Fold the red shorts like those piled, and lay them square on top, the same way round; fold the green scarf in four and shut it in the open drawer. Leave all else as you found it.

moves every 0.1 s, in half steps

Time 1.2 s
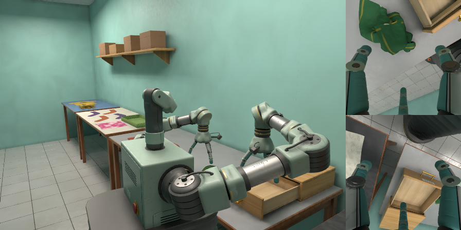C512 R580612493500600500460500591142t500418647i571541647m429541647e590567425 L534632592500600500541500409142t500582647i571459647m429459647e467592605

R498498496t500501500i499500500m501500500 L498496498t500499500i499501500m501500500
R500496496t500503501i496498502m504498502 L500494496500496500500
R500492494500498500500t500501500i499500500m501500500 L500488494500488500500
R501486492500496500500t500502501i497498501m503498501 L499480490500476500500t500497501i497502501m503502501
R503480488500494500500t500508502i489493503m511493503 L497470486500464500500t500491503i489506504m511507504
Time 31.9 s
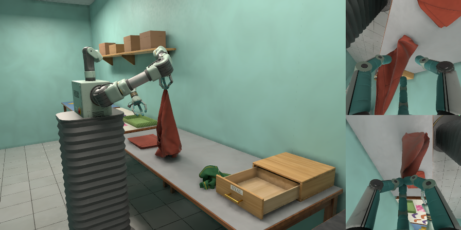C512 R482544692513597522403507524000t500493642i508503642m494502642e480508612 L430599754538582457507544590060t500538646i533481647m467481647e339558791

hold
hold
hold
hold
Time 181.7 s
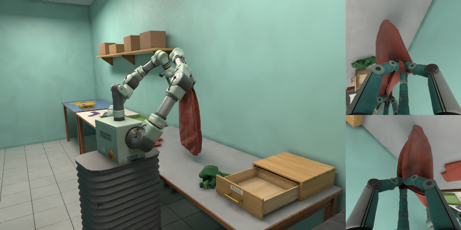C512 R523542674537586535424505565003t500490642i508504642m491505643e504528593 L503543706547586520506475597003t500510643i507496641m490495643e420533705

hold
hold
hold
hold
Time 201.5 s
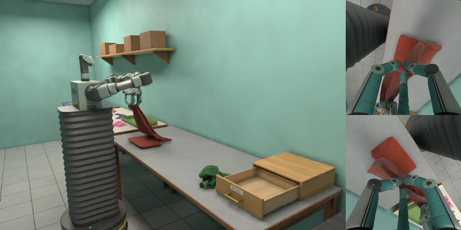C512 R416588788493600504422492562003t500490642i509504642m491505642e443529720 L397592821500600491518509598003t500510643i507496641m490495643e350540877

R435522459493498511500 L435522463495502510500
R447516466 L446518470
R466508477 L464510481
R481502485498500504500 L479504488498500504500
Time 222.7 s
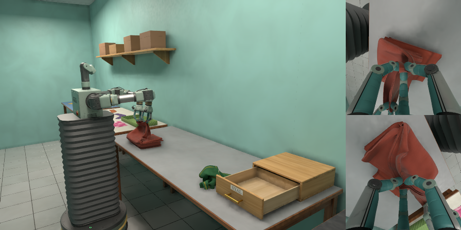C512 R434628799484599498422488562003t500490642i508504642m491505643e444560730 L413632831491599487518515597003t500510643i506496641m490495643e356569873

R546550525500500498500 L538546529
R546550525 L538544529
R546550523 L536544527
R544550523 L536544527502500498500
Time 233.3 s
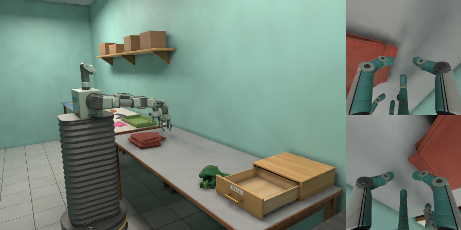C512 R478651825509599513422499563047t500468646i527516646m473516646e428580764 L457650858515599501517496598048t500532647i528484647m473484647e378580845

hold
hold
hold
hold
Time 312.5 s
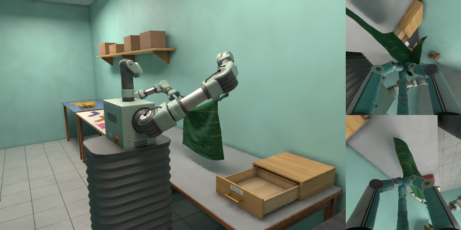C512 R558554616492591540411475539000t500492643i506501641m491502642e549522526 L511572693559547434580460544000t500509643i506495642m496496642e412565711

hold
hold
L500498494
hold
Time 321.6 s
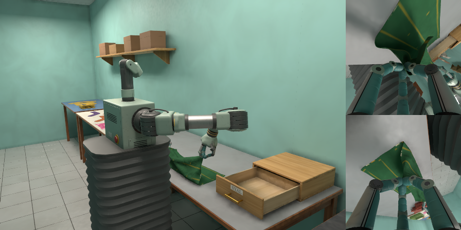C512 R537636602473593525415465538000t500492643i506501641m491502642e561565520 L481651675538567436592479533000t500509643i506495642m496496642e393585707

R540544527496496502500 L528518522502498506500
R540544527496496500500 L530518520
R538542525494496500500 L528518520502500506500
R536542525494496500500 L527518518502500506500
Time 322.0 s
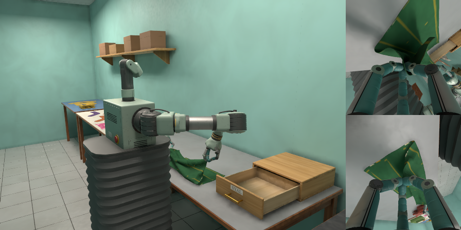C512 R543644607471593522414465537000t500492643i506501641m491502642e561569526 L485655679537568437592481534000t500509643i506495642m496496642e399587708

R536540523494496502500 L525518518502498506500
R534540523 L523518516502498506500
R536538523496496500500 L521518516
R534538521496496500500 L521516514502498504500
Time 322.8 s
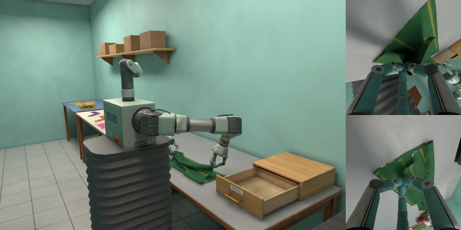C512 R554656615469594515413465536000t500492643i506501641m491502642e560576540 L492661685534571438593486535000t500509643i506495642m496496642e409591708

R532536522494496500500 L519516515
R530534522 L519516515502498506500
R530534520496496500500 L519516513
R530534520496496500500 L519516513502498506500
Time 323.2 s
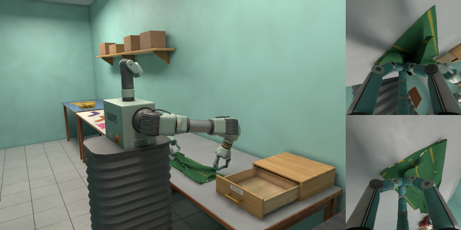C512 R559662618468594512413466535000t500492643i506501641m491502642e558580548 L495664688532573439593488535000t500509643i506495642m496496642e413593707

R528534520496496500500 L519516513
R527534518496496500500 L519514513502498506500
R523528516496498500500 L517512511
R519522511496498500500 L513508507
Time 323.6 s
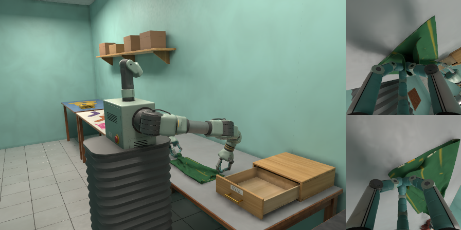C512 R563668621467594509412466534000t500492643i506501641m491502642e554585557 L498667690531574440593490536000t500509643i506495642m496496642e418594707

R511512507 L508504503
hold
hold
hold
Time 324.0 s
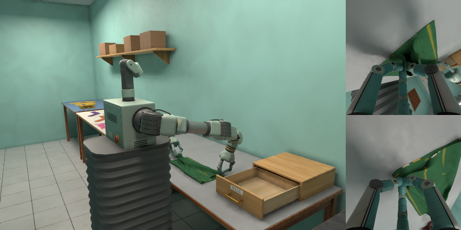C512 R565670623467594508412466534000t500492643i506501641m491502642e553586560 L500668691530574440593491536000t500509643i506495642m496496642e420595707

hold
Rt500523484i472487475m531485473 L498496498t500477484
R500496496t500514491i481492486m522490484 L496494498t500485490i481512484m518512484
Rt500495499i501503499m502502498 L494494496t500502500i500501499m499501499
Rt500482504i517512505m486511504 L492494497500500502500t500515503i514493504m484492504
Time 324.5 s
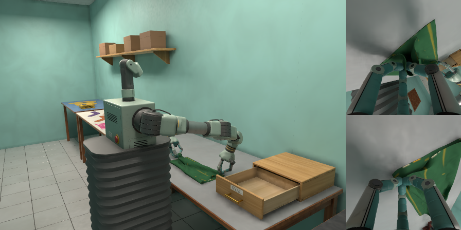C512 R565670623467594508412466534002t500490642i507501641m491502642e552586561 L499668691530574440593491536001t500511643i507496642m495496642e419594707

R500494494t500479504i520515505m483514504 L492494497t500517504i517491505m481490505
Ri519513505m483512504 L492494495t500515504i516491505m482490505
Rt500493501i508506502m492506502 L494492494t500506501i508495502m491496502
R498494496t500499500i502501501m498501501 L494492494t500501500i502499500m498499500
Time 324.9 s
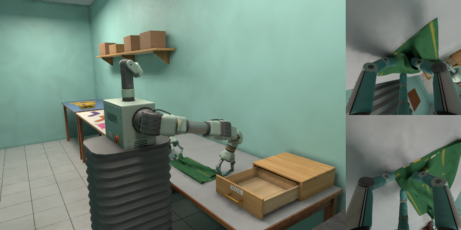C512 R565669622467594508412466534043t500470647i526515646m475515647e553586560 L498667691530575440593492536037t500527647i523487647m477487646e418594707

L494492494t500499500
R498494496 L494494496t500499500m501500500
L496494496
hold
hold
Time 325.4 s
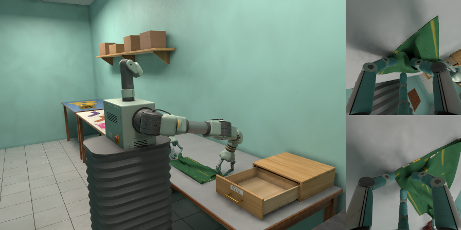C512 R565669622467594508412466534042t500471647i525514647m475514647e553586560 L497667690530575440593492536036t500526646i522487646m478487646e417593707

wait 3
R498496496
hold
hold
R498494498 L494496500
R498492498 L490496507
R500488498 L485496513
R500482496502500502500 L481494519
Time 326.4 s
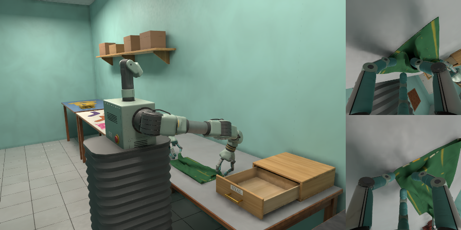C512 R565668623467594508412466534042t500471647i525514647m475514647e553585560 L496667691530575440593492536036t500526646i522487646m478487646e417593707

R500476494 L478492524500502500500
R500470494 L476490526t500501500i501499500m499500500
R500464494500502498500 L476486530502500502500
R499458492498504496500t500499500i501500500m499501500 L472478532504498506500t500502500i502499500m498499500
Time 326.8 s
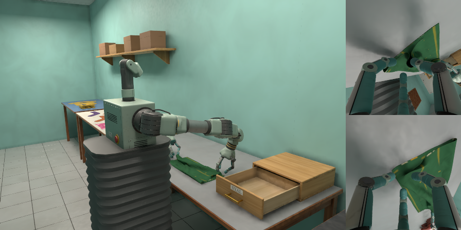C512 R565665622467594509412466534042t500471647i525514647m475514647e554583559 L493666696529575440593492535037t500527647i523487646m477487646e415592707

R495448490496506494500 L471464536509496507500t500501500
R493438488495508492500i501501500m498501500 L469450537511494509500t500502500i502499500m498499500
R489432487495510490500t500499500 L474440530513492511500e483452511
R489428487495510490500t500498500i501501500 L480434522513490513500t500502500i502499500m498499500
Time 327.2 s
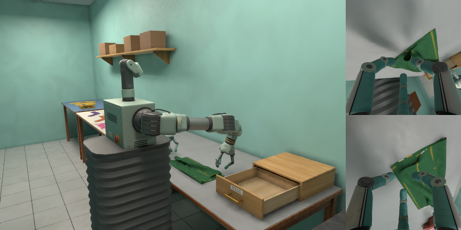C512 R565656621470595508413470538044t500470647i526515647m474515647e556576555 L489660702528579445592494538041t500529647i525486646m475486646e411587709

R485428487493512490500 L489430509515484517500
R483428485493516488500t500498500i502501500m498501500 L494430500518476521500t500503500i502499500m498499500
R477428486493518488500 L500428494520470523500t500502500i502499500m498499500
R475428484495518488500t500498500i502501500m498501500 L503426490522466524500t500503500i503498500m497498500
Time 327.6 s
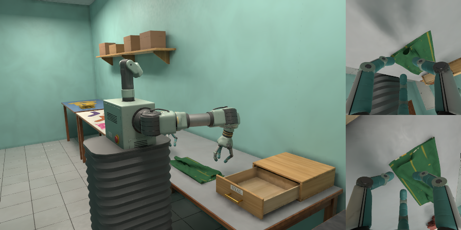C512 R563646620477597506414476546048t500468647i528516647m472516647e558567551 L487650704525586455588499547045t500531647i526485646m473485646e407579710

R471428484495518488500 L505424486522466524500i502499500m498499500
R467426485495518488500t500498500i502501500m498501500 L509422481522466524500t500503500i503499500m498499500
R465426483493518488500 L510420477522464524500t500502500
R461424483493518488500t500498500i502501500m498501500 L514416473522464524500t500502500i502499500m498499500
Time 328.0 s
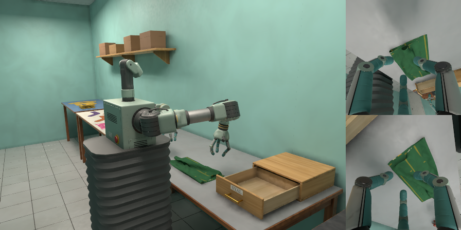C512 R559635618484598505418483554052t500466647i529517647m471517647e558558547 L488639702520593469578504562051t500534647i529484647m471483647e407572711

R456424481493518488500 L517412467522464524500m498499500
R454424481495518488500t500498500i502501500m498501500 L523410460522464524500t500503500i502498500m497498500
R450422480495518488500t500498500e487432493 L526408452522466524500t500502500
R450424480495518488500t500498500i502501500m498501500 L530408448520466523500t500502500i502499500
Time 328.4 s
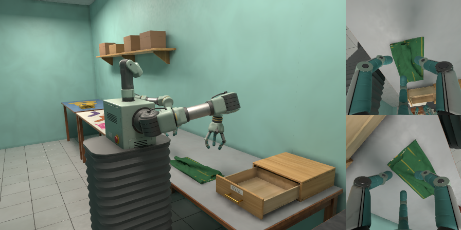C512 R552623615490599504423490563056t500464647i531518647m469518647e557548544 L491626697512598483564505576056t500537647i531482647m469482647e413565711

R454432481495516490500 L530418450518470521500
R461446485495512492500 L525432456515476517500
R473464490 L516456469
R485480493498504496500 L509474481
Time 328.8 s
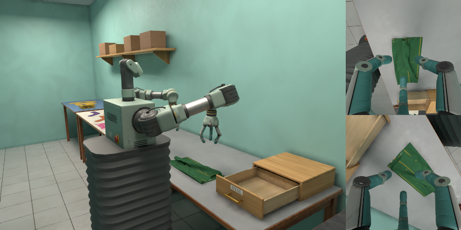C512 R547615613495600502427495568059t500462647i532519647m468519647e555540543 L495616691505600492553504585058t500537647i532482647m468481647e423558710

L503488490502496502500
hold
hold
hold
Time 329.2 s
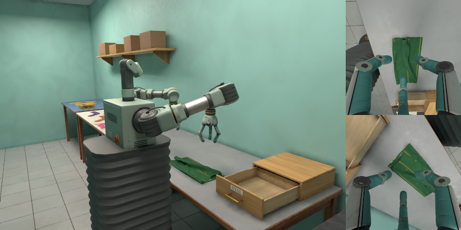C512 R546614613497600501428497569059t500462647i532519647m468519647e555539544 L496614690504600494551503586058t500537647i532482647m468481647e425557709

R484506503500498500500 L513506493500504500500
R469516508500496500500t500501500i498499499m502499499 L529518490502508500500t500499500i498501500m501501500
R447534518500492500500i499499500m501499500 L553534484502514502500i499500500
R432546525500490498500 L571546481504518502500
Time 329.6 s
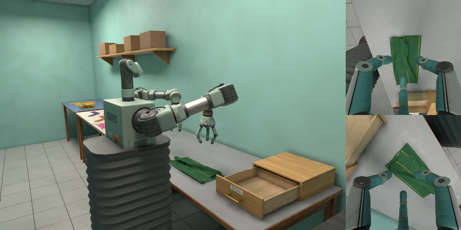C512 R541617615497600501426497567057t500463647i531518647m469518647e555540546 L500617689503600494555503584057t500537647i531482647m469482647e429558709

R422556530500488498500t500504499i495497499m505497499 L582554476504520502500t500496499i495503499m505503499
R418558532500488498500t500502500i498499500m502499500 L584558471506520502500t500498500i498501500m502501500
R422560532500488498500t500504499i494497498m506497498 L582558470506522502500t500495499i494503499m506503499
R426560534500488498500t500501500i500501500m500501500 L576558468506522502500t500499500i500500501m500500501
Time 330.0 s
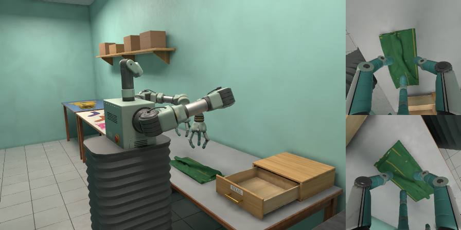C512 R529626620498600500422498562049t500466646i528516646m472516646e553545556 L513626685501600497564502577048t500533646i528484646m472484646e443561705

R432560533500488496500m500501500 L569558465506522502500
R438558535500488498500i501500501m499500501 L563558461506522502500
R447558536500488498500t500503499i496497499m504497499 L557558458504520500500
R453558538502490498500t500499500i501500500m500499500 L553558456504518500500
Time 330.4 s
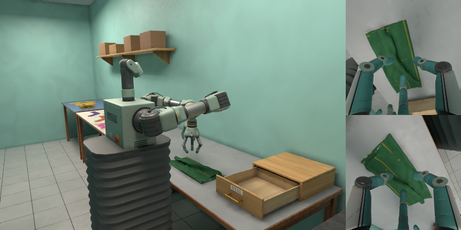C512 R520636626499600499418500557046t500468646i527515646m473515646e550551566 L523636680500600499572501569050t500533646i529483647m471484647e455565700

R457560537502490500500t500500501i501500500m499500500 L549558456502516500500
R459558537502492500500t500499501i501501501m499501501 L547558454502516500500i499501499m501501499
R463558537500492500500t500501501i501500501m499501501 L543558455500516500500t500499501m500500499
R465558535500492500500t500501500 L541556455500516498500
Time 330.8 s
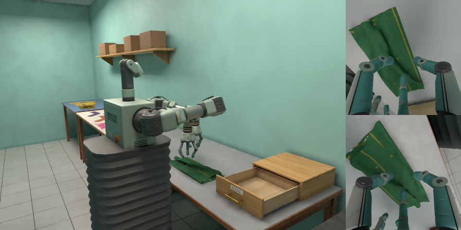C512 R515644632499600500416500554049t500467647i528516647m472516647e547558575 L530644674499600500577501564049t500533646i528484646m472484646e464571695

R467558535 L539556455500514498500
R468558533502492500500t500501500i499500500 L539556455500514498500t500499500m501500500
R470558532 L537558453500514500500
R474556532502492500500 L533556453500516500500
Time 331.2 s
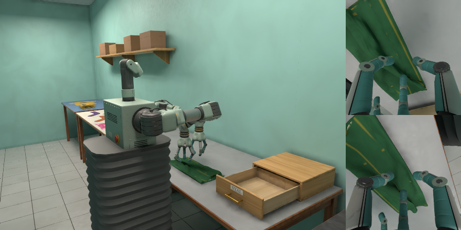C512 R509654638499600500414500550048t500468647i528516647m472516647e543565582 L537654667500600500582501557047t500532647i527484646m472484646e471577689

R478548526 L527548458502514500500
R481538519500494500500 L519538466
R489522511 L510524477502506498500
hold
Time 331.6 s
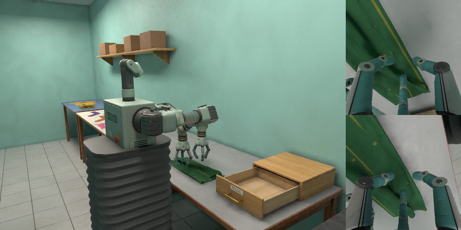C512 R507660641499600500412500548048t500468647i528516647m472516647e539571586 L540660662500600500585500552047t500532647i527484646m473484646e476582684

L502502494
L500498496
L500496496500500500500
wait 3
R500498498
L498498498
R502498498
hold
hold
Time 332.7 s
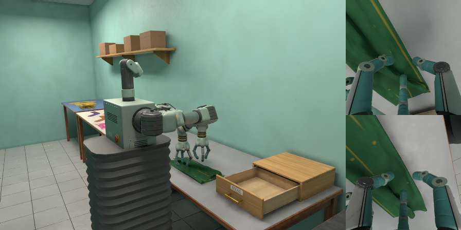C512 R507661642499600500412500548048t500468647i528516647m472516647e539572587 L540661662500600500585500552047t500532647i527484646m473484646e476582684

hold
R498504498 L492502501
R498512498 L484508505
R498524496 L475516510
R498530496 L467524515
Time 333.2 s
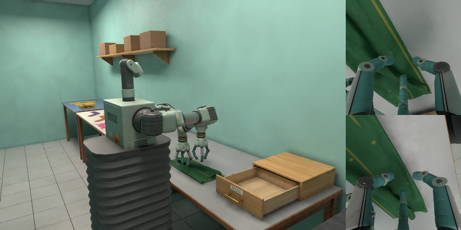C512 R507662642499600500412500548048t500468647i528516647m472516647e539573587 L538662662500600500585500552047t500532647i527484646m473484646e474583685

R498534496502500498500 L467526515
R498532496 L471526512
R500528496 L479522508
R500524498 L486520503
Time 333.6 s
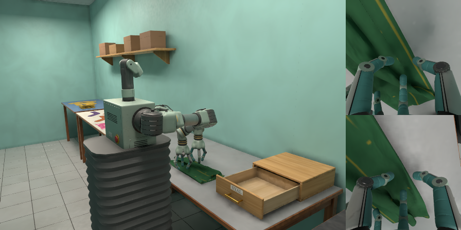C512 R507668642500600500412500548048t500468647i528516647m472516647e538577587 L534667665500600500586500552047t500532647i527484646m473484646e471585688

R500522498 L492518499
R498518498 L496516496
R498516496500500500500 L498514496
R498512496 L500510496
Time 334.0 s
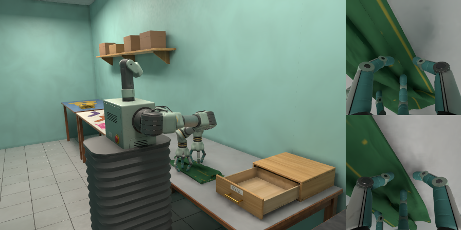C512 R507671642500600500412500548048t500468647i528516647m472516647e537579587 L533670665500600500585500552047t500532647i527484646m473484646e470587688

R500510496 L500508498
hold
Rm501500500 L498502498
hold
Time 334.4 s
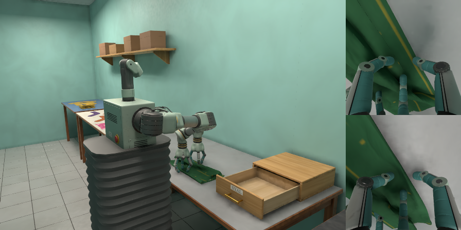C512 R507672642500600501412500548048t500468647i528516647m472516647e537580587 L533671665500600500585500552047t500532647i527484646m473484646e470588687

hold
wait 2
Rt500502499i498499499m502499499
Rt500508498i490494497m509494497
Rt500513496i483490494m516490494
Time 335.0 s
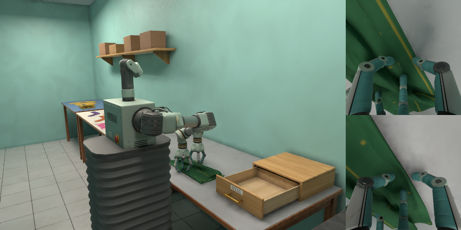C512 R507673642500600500412500548038t500473646i523513645m476514645e537580587 L533671665500600500585500552047t500532647i527484646m473484646e470588687

Rt500515495i481489492m519489492
Ri488493495m513493495
Rt500504500i497498500m504498500
Rt500489505i514508507m487508507
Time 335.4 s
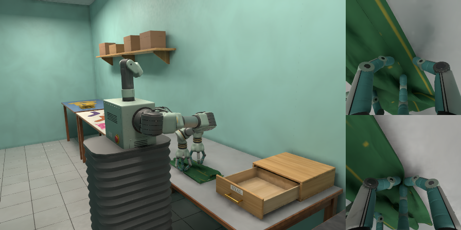C512 R507673642500600500412500548009t500484642i510506641m490506641e537581587 L533671665500600500585500552047t500532647i527484646m473484646e470588687

hold
hold
Rt500494502m494503502
R500500498m495502501
Rt500499500i498499499m499500500
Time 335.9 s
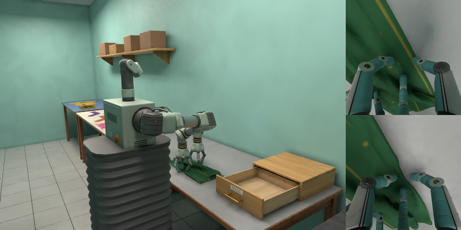C512 R507673642500600500412500548035t500475646i523513647m479512646e537580587 L533671665500600500585500552047t500532647i527484646m473484646e470588687

Rt500504499i492496497m506497498
Rt500509497i487493495m512494496
Rt500513495i484490492m516491492
Rt500515494i482489490m518490490
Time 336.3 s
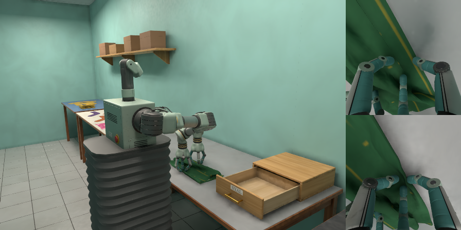C512 R507673642500600500412500548019t500481644i515509644m485509644e537581587 L533671665500600500585500552047t500532647i527484646m473484646e470588687

Rt500512495i486492492m514492492
Rt500509497i489494495m511494495
Rt500506498i490496496m510495496
Rt500511495i485492491m515492491
Rt500512494i484492490
Rt500517491i479490485m521489485
Rt500517490i479489484
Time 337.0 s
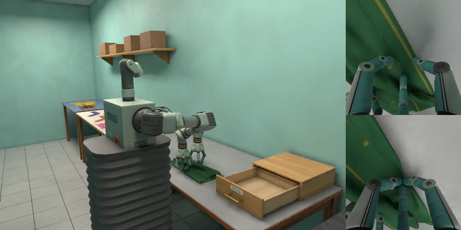C512 R507673642500600500412500548001t500490643i507503642m493503641e537581587 L533671665500600500585500552047t500532647i527484646m473484646e470588687

Rt500521487i474486479m526486479
Rt500523484i472485475m528485475
hold
Ri471485475m528484475
Rt500523484
hold
hold
Rt500524484
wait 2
Ri471484474m528484474 L500498496
L500500496
L500500496500498500500
L500500496
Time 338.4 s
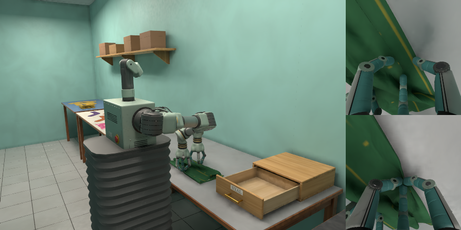C512 R507673642500600500412500548000t500491643i507503642m493503642e537581587 L533672665500600500585500552047t500532647i527484646m473484646e470588687

L502500498
L504498500
L506498502
L508496503
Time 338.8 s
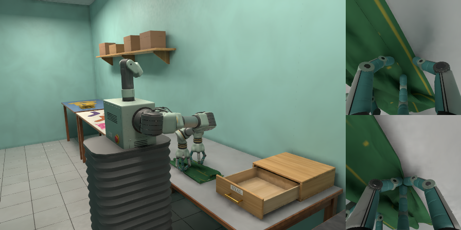C512 R507673642500600500412500548000t500491643i507503642m493503642e537581587 L534672665500600500585500553047t500532647i527484646m473484646e471589687

L510496505
L515496507
L517496509
L519498511
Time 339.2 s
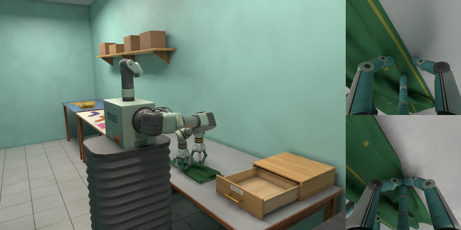C512 R507673642500600500412500548000t500491643i507503642m493503642e537581587 L535672666500600500585500553047t500532647i527484646m473484646e472589686

L521498510
L521498512
L521496510
L517496509500500500500
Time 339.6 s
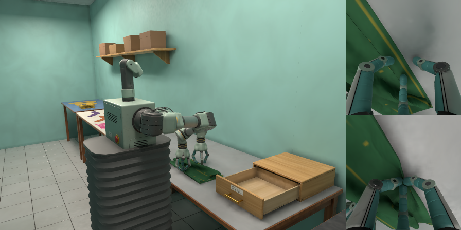C512 R507673642500600500412500548000t500491643i507503642m493503642e537581587 L539672668500600500585500553047t500532647i527484646m473484646e474589683

L510496505
hold
hold
hold
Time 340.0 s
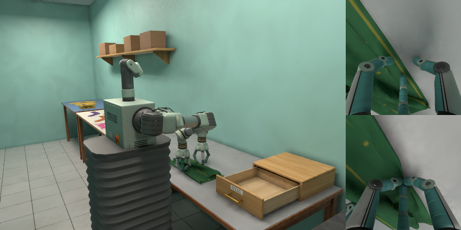C512 R507673642500600500412500548000t500491643i507503642m493503642e537581587 L541672670500600500585500553047t500532647i527484646m473484646e475589682

hold
L498492496
L498488496
L497482492500502500500
L495482488
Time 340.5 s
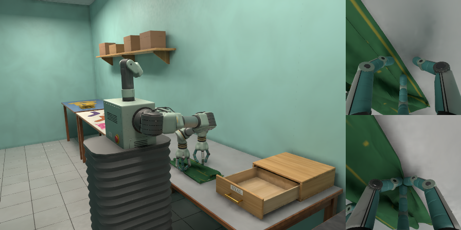C512 R507673642500600500412500548000t500491643i507503642m493503642e537581587 L541670669500600500585500552047t500532647i527484646m473484646e475588683

L488484479
L482490469
L475494460
L470496452
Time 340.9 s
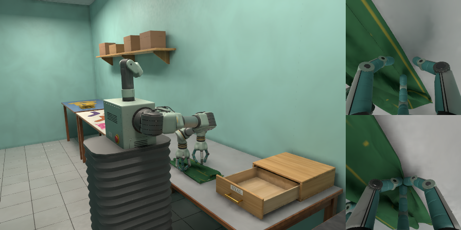C512 R507673642500600500412500548000t500491643i507503642m493503642e537581587 L538669665500600500586500552047t500532647i527484646m473484646e474587684

L472496454
L477498460
L484500471
L490504481
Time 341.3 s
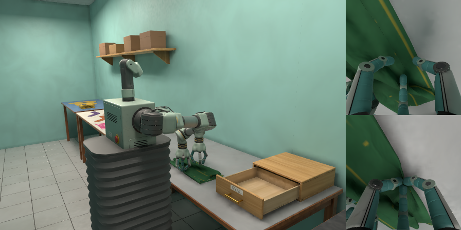C512 R507673642500600500412500548000t500491643i507503642m493503642e537581587 L535669659500600500586500552047t500532647i527484646m473484646e473587685

L493510488
L495514492
L498516494
L498512496
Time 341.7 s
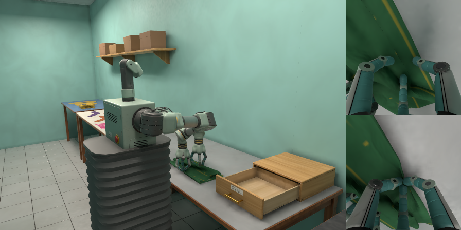C512 R507673642500600500412500548000t500491643i507503642m493503642e537581587 L534672659500600500585500552047t500532647i527484646m473484646e473589685

L500508496
hold
Li500500501
Lm499500501
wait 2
